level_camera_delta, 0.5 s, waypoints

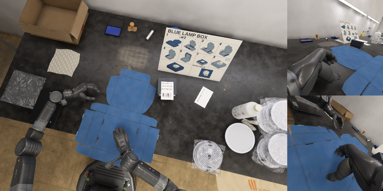R -149 1075 -18, -17 98 6, -34 -12 93, 80, tips 15 -1 124, 21 94 126, 4 95 125, -13 94 122, -27 92 108. L -304 1073 259, 74 64 -21, -49 30 -82, 40, tips 15 -19 124, 21 -74 125, 4 -75 125, -12 -75 122, -28 -77 109. Base. Camera 1113, 0 97 23, 100 0 0

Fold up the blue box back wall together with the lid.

R501499489491514503500t500500500i500500499m500500500r500500500l499504499 L500500500t500500500i500499500m500500500l500500500 B500500500
